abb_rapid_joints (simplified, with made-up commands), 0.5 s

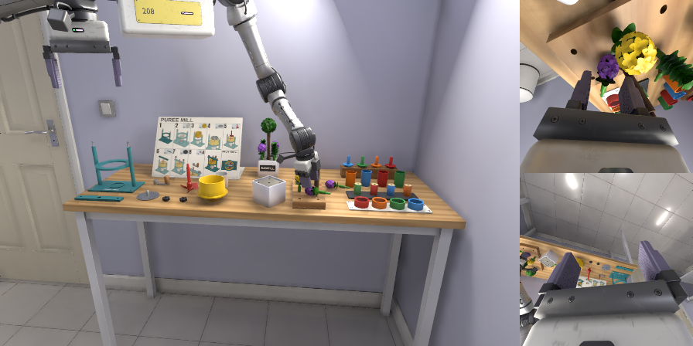R joints 61 43 -65 98 -110 97 -130, 534 -238 477, 0 0 -100, 0 -100 0, 94. L joints -6 26 -12 77 9 -72 42, 309 424 93, -6 27 -96, -50 82 26, 46. Torso joints 749. Base. Camera 1245 -191 503, -87 38 -32, 40 92 -1
T_ROB_R: MoveAbsJ [60.6,42.8,-65.2,98.5,-110.5,96.6,-130.2], v10, fine, tool0;
T_ROB_R: g_MoveTo 94.0;
T_ROB_L: MoveAbsJ [-6.4,25.8,-12.4,76.8,9.4,-72.1,42.1], v10, fine, tool0;
T_ROB_L: g_MoveTo 45.7;
Set_torso [748.9];
Set_base [0.0,0.0,0.0];

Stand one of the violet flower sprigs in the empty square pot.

T_ROB_L: MoveAbsJ [-3.9,24.2,-13.1,67.1,8.9,-64.6,40.9], v80, fine, tool0;
T_ROB_L: g_MoveTo 28.7;
Set_base [0.0,-0.2,0.0];
